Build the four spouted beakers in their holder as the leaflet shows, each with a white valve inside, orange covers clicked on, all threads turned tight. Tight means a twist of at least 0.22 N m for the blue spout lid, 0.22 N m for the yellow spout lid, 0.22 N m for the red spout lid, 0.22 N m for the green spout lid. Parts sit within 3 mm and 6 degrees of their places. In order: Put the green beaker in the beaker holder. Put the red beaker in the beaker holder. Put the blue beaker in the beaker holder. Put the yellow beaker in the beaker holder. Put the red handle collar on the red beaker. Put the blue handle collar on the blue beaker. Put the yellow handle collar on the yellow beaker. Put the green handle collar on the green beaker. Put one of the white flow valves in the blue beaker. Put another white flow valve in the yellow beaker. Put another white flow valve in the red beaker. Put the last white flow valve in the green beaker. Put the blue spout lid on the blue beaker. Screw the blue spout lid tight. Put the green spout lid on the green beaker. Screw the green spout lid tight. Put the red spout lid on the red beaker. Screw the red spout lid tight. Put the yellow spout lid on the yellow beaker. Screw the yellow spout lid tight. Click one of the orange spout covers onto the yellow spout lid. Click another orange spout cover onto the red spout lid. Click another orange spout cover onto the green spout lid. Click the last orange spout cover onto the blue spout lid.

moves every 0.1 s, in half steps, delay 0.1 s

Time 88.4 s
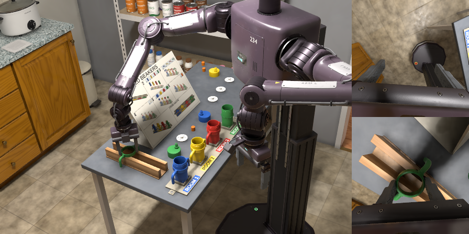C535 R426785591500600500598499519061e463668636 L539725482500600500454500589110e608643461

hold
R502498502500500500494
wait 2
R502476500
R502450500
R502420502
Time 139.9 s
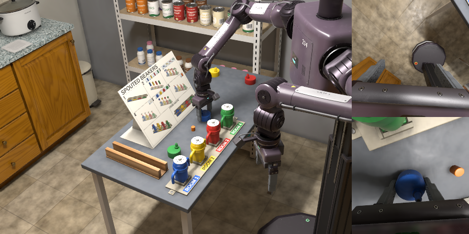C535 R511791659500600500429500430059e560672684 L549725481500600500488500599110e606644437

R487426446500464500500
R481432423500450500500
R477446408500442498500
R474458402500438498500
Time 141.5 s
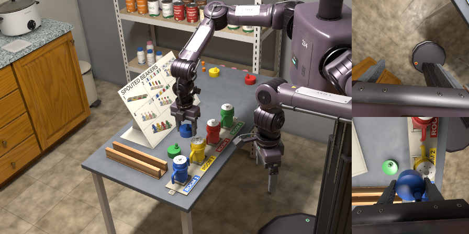C535 R488758581500600500591500459059e526658636 L549725480500600500488500599110e606644437

R474476402498438500500
R474488402500444502500
R475504410500450502500
R484518437500462502500
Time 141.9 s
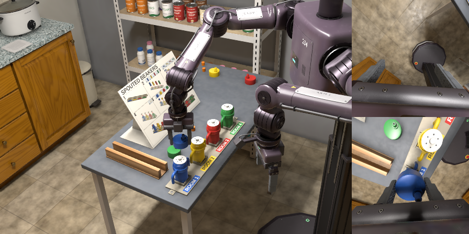C535 R483756561500600500600500497059e525656618 L549725480500600500488500599110e606643437

R492528469498476502500
R499520494498490500500
R501506504
hold
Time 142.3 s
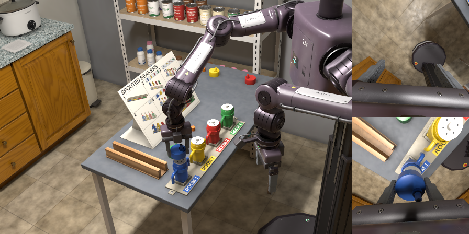C535 R481760554500600500599500513059e527659606 L549725481500600500488500599110e606643437

hold
hold
hold
hold
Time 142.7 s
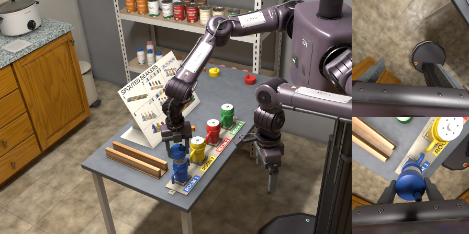C535 R481760554500600500599500513059e527659606 L549725480500600500488500599110e606643437

R505498507500498500500
hold
hold
hold
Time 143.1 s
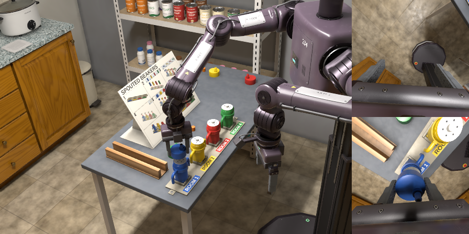C535 R481760555500600500599500514059e527659606 L549725481500600500488500599110e606643437

hold
R506512503
R506526503500502500500
R506532503
R506530503
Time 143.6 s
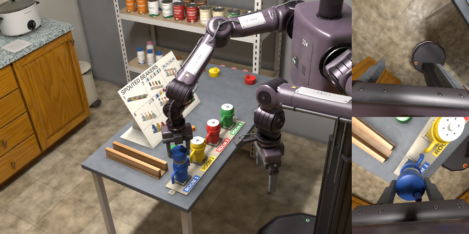C535 R481764555500600500599500513059e527662605 L549725480500600500488500599110e606643437

R504524502500500502500
R503516504
R503508504
R504502502
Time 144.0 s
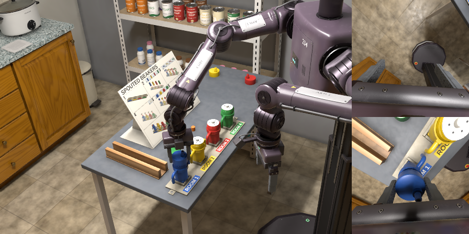C535 R482769555500600500599500513059e527665604 L549725480500600500488500599110e606643437

hold
hold
R504502502500508500500
R504502502500518500500
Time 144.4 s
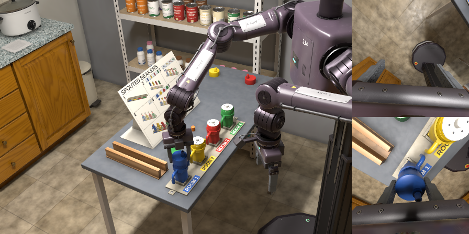C535 R482769555500600500599500510059e528665604 L549725480500600500488500599110e606643437

R504502502500538500500
R504502502500558500500
R504502502500580502500
R504502502500598502500
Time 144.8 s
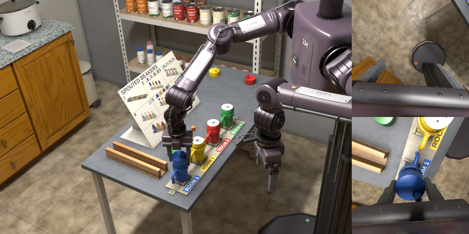C535 R482769555500600501595500469059e528668605 L549725480500600500488500599110e606643437

R504502502498606500500
R502502502498608500500
R504502502500608500500
R504502502500608500500
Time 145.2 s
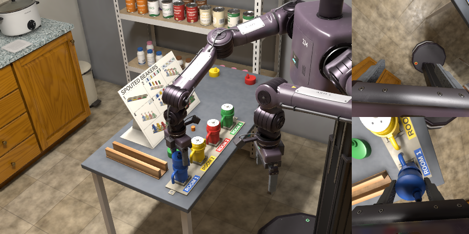C535 R482769555500600500544500410059e528673606 L549725480500600500488500599110e606643437

R504502502500608502500
R504502502500610502500
R503502504498608500500
R503502504498608500500
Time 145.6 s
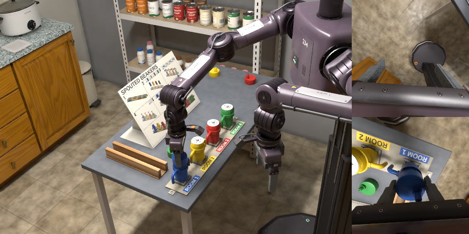C535 R482769555500600500465500406059e529677607 L549725480500600500488500599110e606643437

R504502502500608500500
R504502502500608500500
R504502502500608500500
R504502502500608500500
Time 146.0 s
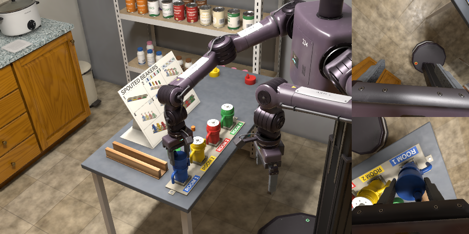C535 R482769555500600500412500452059e530680607 L549725480500600500488500599110e606643437

R504504502500608500500
R504504502498608500500
R503504504498608500500
R504504502500608500500
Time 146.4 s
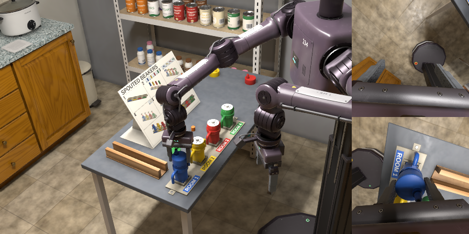C535 R482769555500600500405500530059e531683606 L549725480500600500488500599110e606643437

R504504502500608500500
R506504503500608500500
R506504503498608500500
R504504502498606500500
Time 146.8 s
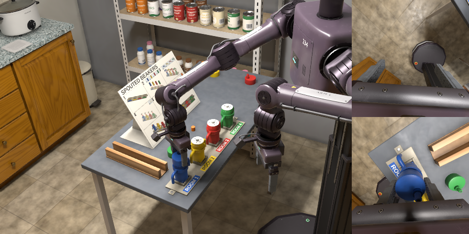C535 R482769555500600500466500594059e532687606 L549725480500600500488500599110e606643437

R504504502498588500500
R506502503500566500510
R506502503500538500500
hold
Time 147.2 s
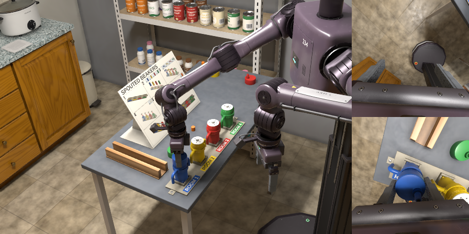C535 R482769555500600501513499599059e533688606 L549725480500600500488500599110e606643437

R504502502
hold
R504500502
R504498502498494500500
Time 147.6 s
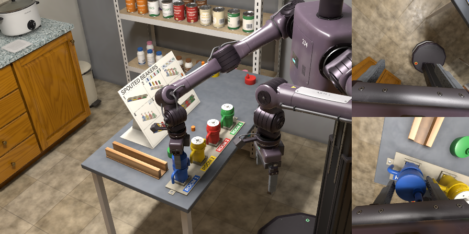C535 R482770555500600500516500599069e533689606 L549725480500600500488500599110e606643437

R503496504498470500500
R503496504500440500500
R504498502500414500500
R504498502500398500500
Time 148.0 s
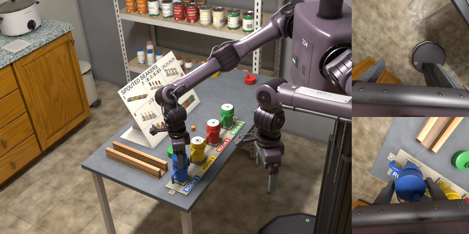C535 R482770555500600500474500597069e533687606 L549725480500600500488500599110e606643437

R504498502500392502500e490482499
R502498502500390502500
R503498504500390500500
R503496504500392500500
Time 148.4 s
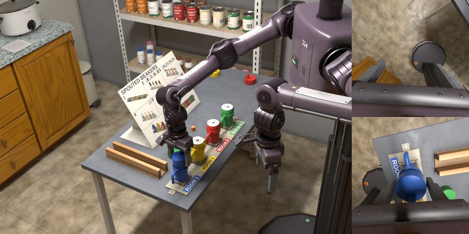C535 R482770555500600500417500555069e531685607 L549725480500600500488500599110e606644437

R503498504500392500500
R504498502500390500500
R504498502500390500500
R504498502500390500500
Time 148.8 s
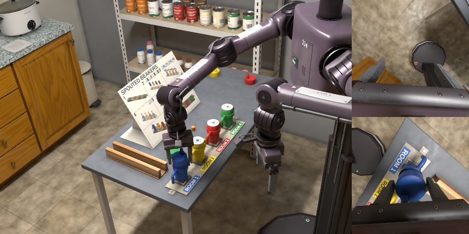C535 R482770555500600500406500466069e530681607 L549725480500600500488500599110e606644437

R504498502500392500500
R504498502500392500500
R504498502500390500500
R504498502500390500500
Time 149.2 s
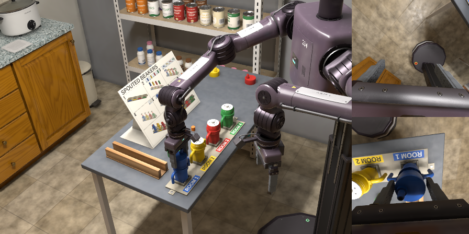C535 R482770555500600500462501407069e529678606 L549725480500600500488500599110e606644437

R502496502500390500500
R504498502498394500500
R503498504498406500500
R503498504500424500483
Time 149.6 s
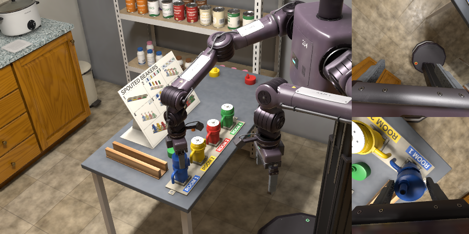C535 R482770555500600500531500405069e529675606 L549725480500600500488500599110e606644437

R503498504500458500500
R504498502500486500500
hold
R504498502
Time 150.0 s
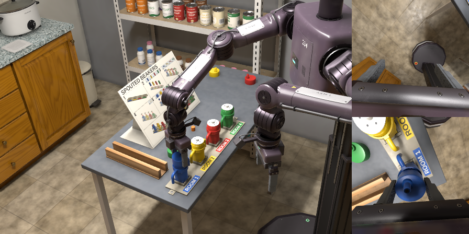C535 R482770555500600500556500417058e528674606 L549725480500600500488500599110e606644437

hold
R504498502500502502493
R504498502500508502500
R504498502498518500500
R504498502498538500500
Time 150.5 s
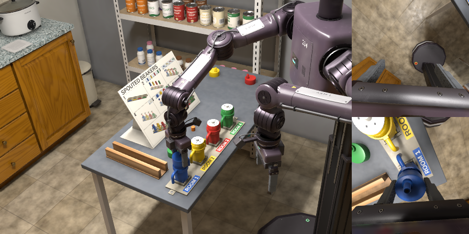C535 R482770555500600501552501415058e528674606 L549725480500600500488500599110e606644437

R504498502500558500500
R504498502500582500500
R504498502500600500500
R504498502500608500500
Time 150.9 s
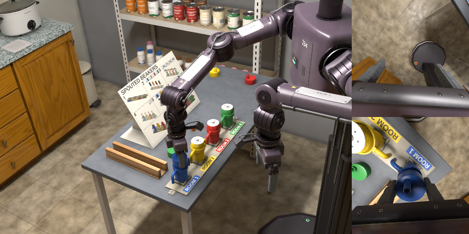C535 R482770555500600500504500400058e529677606 L549725480500600500488500599110e606644437

R504498502500610502500
R504500502498610502500
R503498504498610500500
R503498504498610500500
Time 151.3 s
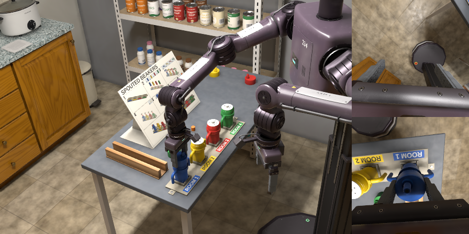C535 R482770555500600500429500430058e530681607 L549725480500600500488500599110e606644437

R504500502500610500500
R504500502500610500500
R504498502500610500500
R504498502500610500500
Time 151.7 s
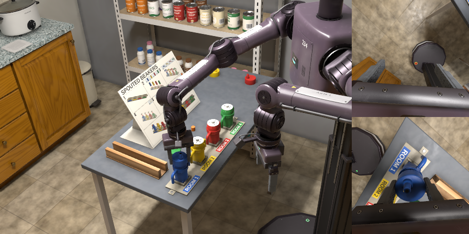C535 R482770555500600500400500506058e531684607 L549725480500600500488500599110e606644437

R504498502498610500500e503504492
R506498503498610500500
R506498503500610500500
R506498503500610500500
